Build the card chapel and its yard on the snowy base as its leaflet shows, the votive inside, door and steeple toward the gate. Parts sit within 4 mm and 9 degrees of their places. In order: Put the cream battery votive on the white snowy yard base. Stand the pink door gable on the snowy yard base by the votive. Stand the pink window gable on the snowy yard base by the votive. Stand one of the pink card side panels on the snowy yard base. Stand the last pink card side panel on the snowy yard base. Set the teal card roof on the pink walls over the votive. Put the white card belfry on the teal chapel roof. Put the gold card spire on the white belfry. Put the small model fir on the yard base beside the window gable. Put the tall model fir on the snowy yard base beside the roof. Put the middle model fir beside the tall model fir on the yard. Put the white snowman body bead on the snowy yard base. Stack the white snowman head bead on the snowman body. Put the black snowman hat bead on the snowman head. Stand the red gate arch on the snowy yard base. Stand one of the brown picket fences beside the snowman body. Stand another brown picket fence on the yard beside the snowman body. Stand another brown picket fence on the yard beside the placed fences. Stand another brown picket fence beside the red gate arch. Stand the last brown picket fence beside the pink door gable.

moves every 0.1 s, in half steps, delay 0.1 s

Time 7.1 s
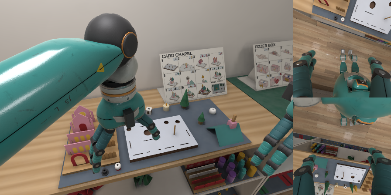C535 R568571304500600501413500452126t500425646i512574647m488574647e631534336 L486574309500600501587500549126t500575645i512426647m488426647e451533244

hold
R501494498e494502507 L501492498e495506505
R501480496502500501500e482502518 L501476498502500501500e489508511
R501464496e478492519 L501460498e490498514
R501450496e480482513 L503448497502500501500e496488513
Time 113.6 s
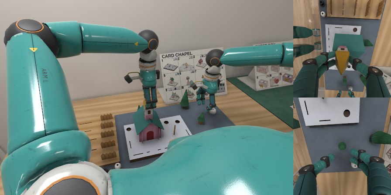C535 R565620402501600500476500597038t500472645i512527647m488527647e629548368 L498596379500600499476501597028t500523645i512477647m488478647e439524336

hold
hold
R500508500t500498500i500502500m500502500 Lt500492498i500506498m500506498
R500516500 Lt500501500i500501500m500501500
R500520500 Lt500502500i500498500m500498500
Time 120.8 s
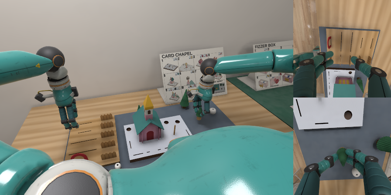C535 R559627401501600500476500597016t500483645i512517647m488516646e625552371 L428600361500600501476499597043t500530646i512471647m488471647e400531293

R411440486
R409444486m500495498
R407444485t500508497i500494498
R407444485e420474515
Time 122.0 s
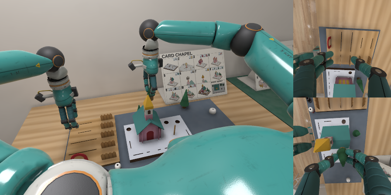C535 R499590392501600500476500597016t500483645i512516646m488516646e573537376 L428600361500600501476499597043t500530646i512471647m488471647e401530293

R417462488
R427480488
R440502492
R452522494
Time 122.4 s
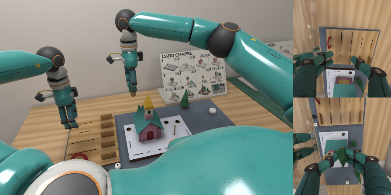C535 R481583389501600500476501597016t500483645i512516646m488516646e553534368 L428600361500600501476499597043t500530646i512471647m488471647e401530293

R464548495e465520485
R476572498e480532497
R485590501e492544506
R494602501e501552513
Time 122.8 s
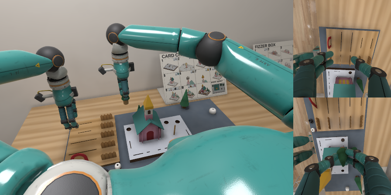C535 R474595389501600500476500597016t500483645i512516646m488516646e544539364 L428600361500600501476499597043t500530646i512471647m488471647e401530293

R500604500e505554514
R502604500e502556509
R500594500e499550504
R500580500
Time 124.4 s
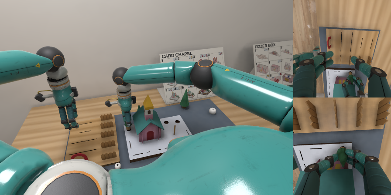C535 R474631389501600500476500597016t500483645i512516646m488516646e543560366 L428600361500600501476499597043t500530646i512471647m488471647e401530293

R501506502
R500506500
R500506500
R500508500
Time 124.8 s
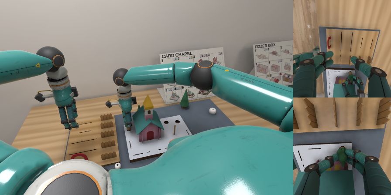C535 R474632389501600500476500597016t500483645i512516646m488516646e543561366 L428600361500600501476499597043t500530646i512471647m488471647e401530293

R500516500
R500520500
R500514500
hold
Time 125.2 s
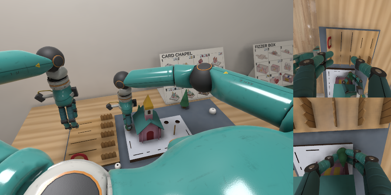C535 R474636389501600500476500597016t500483645i512516646m488516646e543563366 L428600361500600501476499597043t500530646i512471647m488471647e401530293

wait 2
Rt500504498i500497499m500497499
Rt500499500i500499500m500499500
Rt500498500i500502500m500502500
Rt500498500i500503500m500503500
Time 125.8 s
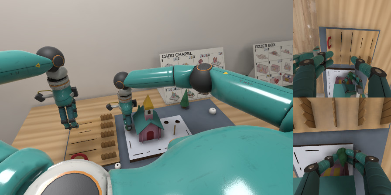C535 R474636389501600500476500597017t500482645i512517646m488516646e543563366 L428600361500600501476499597043t500530646i512471647m488471647e401530293

Rt500497500i500504500m500505500
Rt500492500i500508500m500508500
Rt500493500m500507500
hold
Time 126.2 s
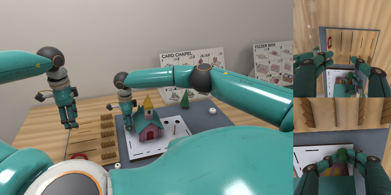C535 R474636389501600500476500597025t500478645i512521646m488520646e543563366 L428600361500600501476499597043t500530646i512471647m488471647e401530293

Rm500503500
hold
hold
hold
R500486500t500491500i500509500m500509500
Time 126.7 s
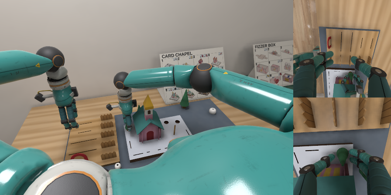C535 R474636389501600500476500597036t500473645i512526646m488526646e543563366 L428600361500600501476499597043t500530646i512471647m488471647e401530293

R500466500
R500444500
R500428498
R504412501e505444503
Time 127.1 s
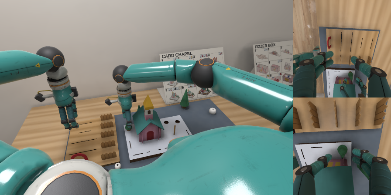C535 R474627389501600500476500597052t500465645i512534646m488534646e544559367 L428600361500600501476499597043t500530646i512471647m488471647e401530293

R509406504
R520412511
R531430518
R545448527
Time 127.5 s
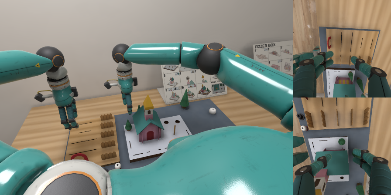C535 R477607391500600500476500597053t500464645i512535646m488534646e547548368 L428600361500600501476499597043t500530646i512471647m488471647e401530293

R557464537
R571482544
R582496551e570490525
R586506554
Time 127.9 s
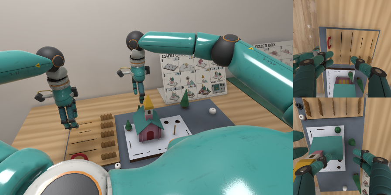C535 R491601399501600500476500597053t500464645i512535646m488534646e558544373 L428600361500600501476499597043t500530646i512471647m488471647e401530293

R588510553
R588514553
R586512554
R586512554
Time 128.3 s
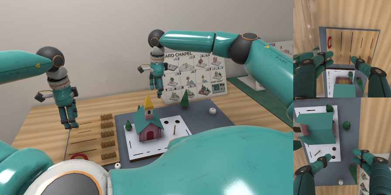C535 R511603411501600500476500597053t500464645i512535646m488534646e575544377 L428600361500600501476499597043t500530646i512471647m488471647e401530293

R588512553e556502506
R588512553e553500503
R586512552
R584512552
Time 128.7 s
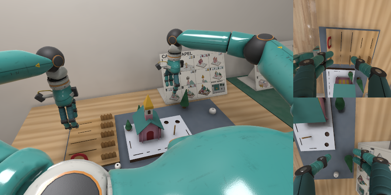C535 R530606423501600500476500597053t500464645i512535646m488535646e588545379 L428600361500600501476499597043t500530646i512471647m488471647e401530293

R578510550
R566512541
R554514532
R534518521
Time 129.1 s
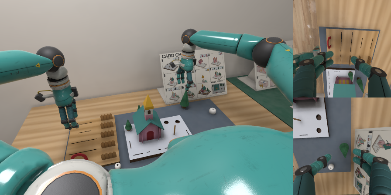C535 R546609432501600500476501597053t500464645i512535646m488535646e596548379 L428600361500600501476499597043t500530646i512471647m488471647e401530293

R518520513
R505512505
R500504500
hold
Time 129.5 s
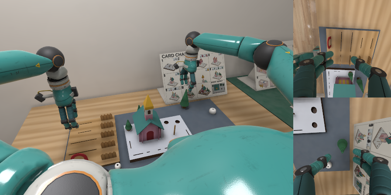C535 R550612435501600500476500597053t500464645i512535646m488535646e598550379 L428600361500600501476499597043t500530646i512471647m488471647e401530293

hold
hold
R500510500t500502500i500499500m500499500
R500518500t500505500i500496500m500496500
R500524500t500501500i500499500m500499500
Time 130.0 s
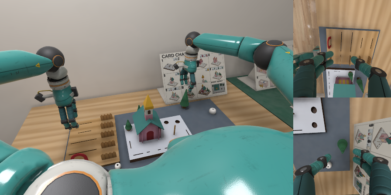C535 R550612435501600500476500597053t500465645i512535646m488534646e598551379 L428600361500600501476499597043t500530646i512471647m488471647e401530293

R500528500t500504500i500496500m500496500e498506501
R500544500t500499500i500499500m500499500e498514501
R500556502t500500501
R500562500t500499500
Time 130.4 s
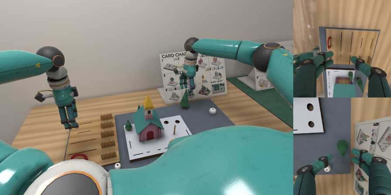C535 R550619435501600500476500597046t500468645i512532647m488531646e597553379 L428600361500600501476499597043t500530646i512471647m488471647e401530292

R500552500
R500540500
R500528500
R500518500500502498500
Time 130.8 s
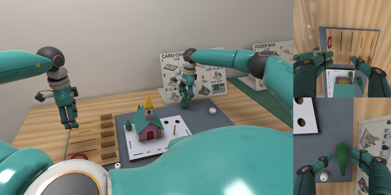C535 R550631435501600500476501597047t500467645i512531647m488531646e597560379 L428600361500600501476499597043t500530646i512471647m488471647e401530293

R500512502
hold
R500502500
hold
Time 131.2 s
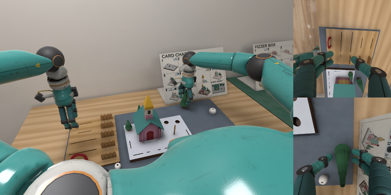C535 R550634435502600500476501597047t500467645i512531647m488531646e596561379 L428600361500600501476499597043t500530646i512471647m488471647e401530293

hold
Rt500505500i500495500m500495500
hold
Rt500505500i500495500
Rt500505500i500495500m500495500
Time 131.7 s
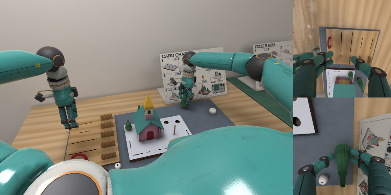C535 R550634435502600500476501597040t500471645i512528647m488528646e596561379 L428600361500600501476499597043t500530646i512471647m488471647e401530293

Rt500505500i500495500m500496500
Rt500505500i500495500m500496500
Rt500505500i500495500m500496500
Rt500502500i500495500m500496500
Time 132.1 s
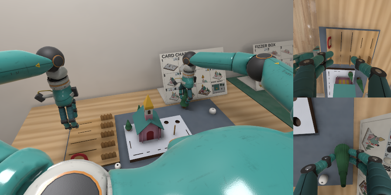C535 R550634435502600500476501597030t500476646i512523647m488523646e596561379 L428600361500600501476499597043t500530646i512471647m488471647e401530293

Rt500499500i500501500m500495500
Rt500503499i500498499m500499500
Rt500508498i500496499m500498499
Rt500510497i500494498m500497498
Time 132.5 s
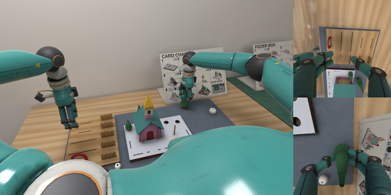C535 R550634435502600500476501597029t500476646i512522647m488522647e596561379 L428600361500600501476499597043t500530646i512471647m488471647e401530293

Rt500507498i500495499
Rm500495499
R499492498i500494498
R499478498t500506498
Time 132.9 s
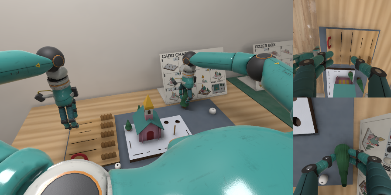C535 R550634435502600500476501597028t500478645i512522647m488522646e596561379 L428600361500600501476499597043t500530646i512471647m488471647e401530293

R490466489
R480462474t500507498
R465468456
R449480438e504476501
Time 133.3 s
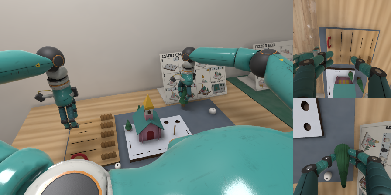C535 R546627431502600500477500597027t500477645i512522646m488522647e597558379 L428600361500600501476499597043t500530646i512471647m488471647e401530293

R438488425t500508498e496480501
R433494420m500495499e487488501
R433492422i500494499e479490501
R438498425i500493498m500494498e475494502
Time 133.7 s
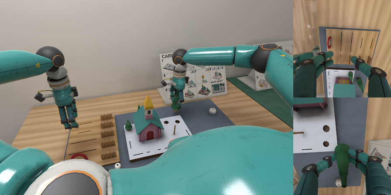C535 R532624414502600501476500597027t500478645i512522646m488522647e597553379 L428600361500600501476499597043t500530646i512471647m488471647e400530292

R446500435e475496502
R457504448e477500501
R472512464e482506500
R486518482e490510500
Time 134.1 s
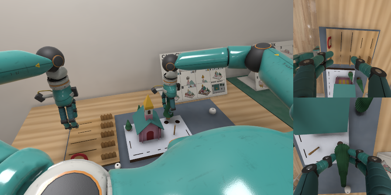C535 R522624401502600500476500597027t500478646i512522646m488522646e591553380 L428600361500600501476499597043t500530646i512471647m488471647e400531293

R494518492t500508497e496510501
R498510500e500506502
Re502500500
hold
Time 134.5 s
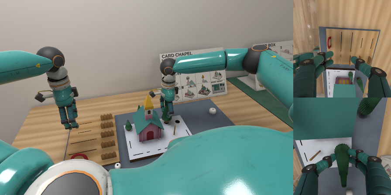C535 R520627400502600500477500597027t500478645i512522646m488522646e589554380 L428600361500600501476499597043t500530646i512471647m488471647e400531293

hold
hold
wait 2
R500502500
R500504500
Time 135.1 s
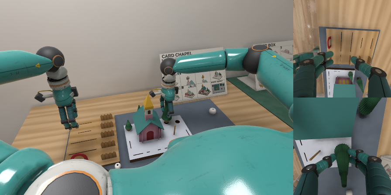C535 R520627400502600500476500597027t500478645i512522646m488522646e589554380 L428600361500600501476499597043t500530646i512471647m488471647e400531293

R500506500
R500506500
R500506500
R500508500
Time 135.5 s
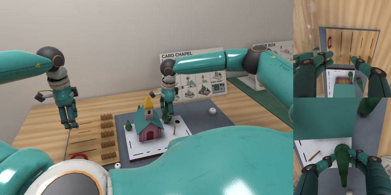C535 R520628400502600500476500597027t500478645i512522646m488522646e589555380 L428600361500600501476499597043t500530646i512471647m488471647e400531293

R500516500
R500520500
R500514500
hold
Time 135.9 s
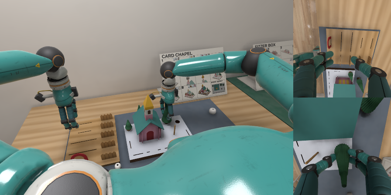C535 R520632400502600500476500597027t500478645i512522646m488522646e589557380 L428600361500600501476499597043t500530646i512471647m488471647e400531293

hold
hold
Rt500504499i500497499m500497499 L505492505500504500500t500502500i500498500m500498500
Rt500501500i500500501m500500501 L512484511500508500500
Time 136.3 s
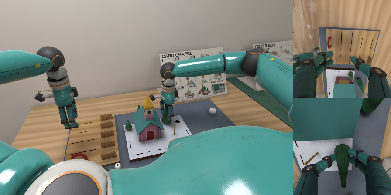C535 R520632400502600500476500597027t500477645i512522646m488522646e589557380 L428600361500600501477499597043t500530646i512471647m488471647e400531293

Rt500499500i500502500m500502500 L526490521500512500500t500502500
Rt500497500i500503500m500503500 L539502532500518500500
R500502500t500496500i500504500m500504500 L552512548500528500500
R500498500t500491500i500508500m500508500 L562516557500536500500
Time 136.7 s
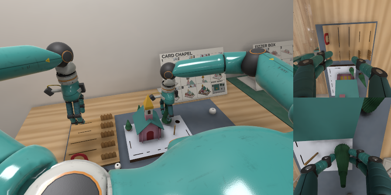C535 R520632400502600500476500597032t500475645i512524647m488524646e589557380 L435599367500600501488499599046t500532646i512469647m488469647e403530298

R500484500 L570520560500544500500
R500468500 L572522561500550500500e546510579
R500446500t500498500 L572522561500552500500e551512576
R500430500 L571520563500554500500e554516573
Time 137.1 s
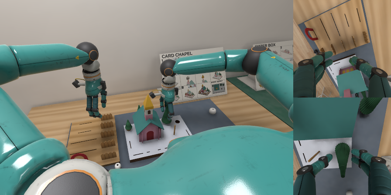C535 R520627399502600500476500597047t500467646i512531647m488531647e589555380 L450603381499600500523500597046t500532646i512469647m488469647e411532315

R500428500 L571522563500554500500e557522570
R500438500 L573524563502554499500e560526564
R506450501500498500500 L573520563502552499500
R515468506 L570520560500550500500
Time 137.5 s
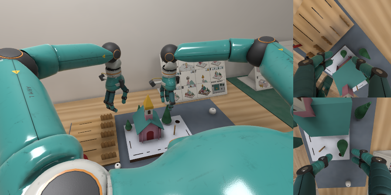C535 R520612400501600500476500597047t500467646i512531647m488531647e590547379 L466608395500600500561500580046t500532646i512469647m488469647e424537331

R534492511498498500500 L568524558500544500500
R551506517500496500500 L565520555502538499500
R570518523500492500500 L555518546502530499500
R584524529500490500500e568508490 L541518535502522500500
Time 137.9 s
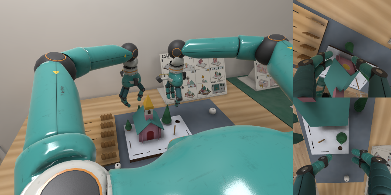C535 R529611403501600500473500596047t500467646i512531647m488531647e597546378 L481613407500600500583500556046t500532646i512469647m488469647e440544343

R591528531500490500500e569508486 L525522523502514500500
R593530531500488500500e568510484 L512520511502508500500
R591530533500488500500e564512481 L503512505
R593532531500488500500e561512480
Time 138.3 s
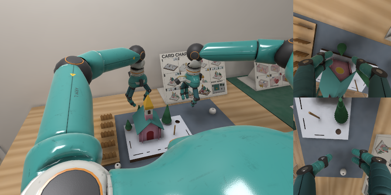C535 R549617409501600500465500594047t500467646i512531647m488531647e612548376 L486617411499600500588500548046t500532646i512469647m488469647e449548347

R595530532500488500500
R593530531500488500500
R589528530500490500500
R584528529500490500500
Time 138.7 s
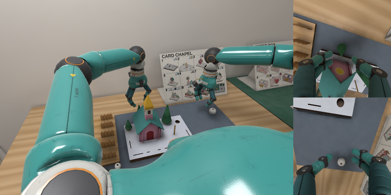C535 R570624416501600500457500590047t500467646i512531647m488531647e625551371 L486617412499600501588500548046t500532646i512469647m488469647e449548347

R572526524500492500500
R557524520500496498500
R536524513500498498500
R517522506500498500500
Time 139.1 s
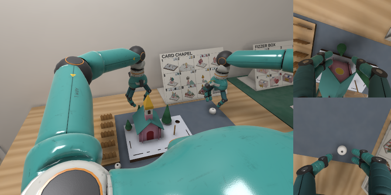C535 R585630421501600500452501588047t500467646i512531647m488531647e631554367 L486617412499600501588500548046t500532646i512469647m488469647e449548347

R506512501e500498500
R500504500
hold
hold
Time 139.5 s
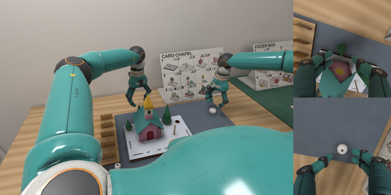C535 R586632421501600500452501588047t500467646i512531647m488531647e632554367 L486617412499600501588500548046t500532646i512469647m488469647e449548347

hold
L500508498t500498500i500502500m500502500
L500518498t500493499i500506499m500506499
L500522498498500500500t500497499i500503499m500503499
L500522500t500492498i500507498m500507498
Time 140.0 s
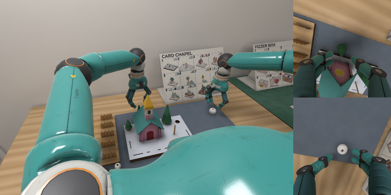C535 R586632421501600500452501588047t500467646i512531647m488531647e632554367 L486620411499600500588500548040t500529645i512472647m488472646e449549347

L500528500t500502500i500499500m500499500
L500538500t500502501m500498501
L500544500
L500546500
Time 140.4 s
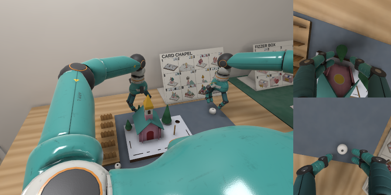C535 R586632421501600500452501588047t500467646i512531647m488531647e632554367 L486627411500600500588500548039t500529645i512473646m488472646e449553348

L500538500
L500526500
L500516500
L500512500
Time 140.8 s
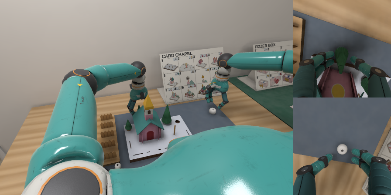C535 R586632421501600500452501588047t500467646i512531647m488531647e632554367 L486634411500600500588501548041t500530645i512472646m488472647e450558348

L500506500
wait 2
Lt500496500i500503500m500504500
Lt500495500i500504500m500505500
L498500501t500495500m500505500
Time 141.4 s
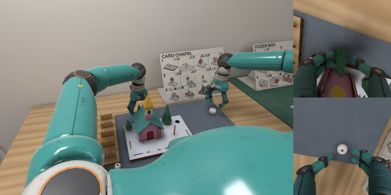C535 R586632421501600500452501588047t500467646i512531647m488531647e632554367 L486635411500600500588500548040t500529645i512472646m488472647e450558348

Lt500495500i500504500m500505500
Lt500495500i500504500m500505500
Lt500495500i500504500m500505500
Lt500495500i500504500m500505500
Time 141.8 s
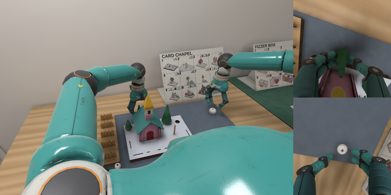C535 R586632421501600500452501588047t500467646i512531647m488531647e632554367 L486635411500600500588500548028t500523645i512477646m488478647e450559348

Lt500501500i500504500m500501500
Lt500497499i500501500m500502499
Lt500493497i500503499m500505498
Lt500489496i500504498m500507497
